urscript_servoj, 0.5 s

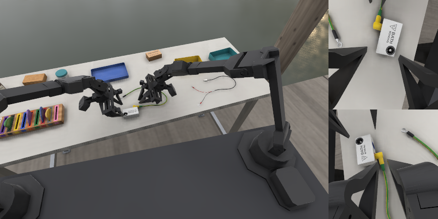R joints 44 31 89 46 40 100, 398 -17 883, 0 65 -76, 100 3 3, 17. L joints 47 22 96 17 46 129, 363 77 887, 4 -36 -93, -100 -4 -3, 62. Camera -134 -15 1499, 59 -12 -80, -20 -98 0
servoj([0.7608, 0.5381, 1.5491, 0.8106, 0.6976, 1.7495]) # right
rq_move(188) # right
servoj([0.8257, 0.3843, 1.6677, 0.3048, 0.8041, 2.2475]) # left
rq_move(17) # left

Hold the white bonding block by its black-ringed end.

servoj([0.6827, 0.3775, 1.6001, 0.7430, 0.8172, 1.7971]) # right
servoj([0.7664, 0.2283, 1.6914, 0.2867, 0.9425, 2.2356]) # left
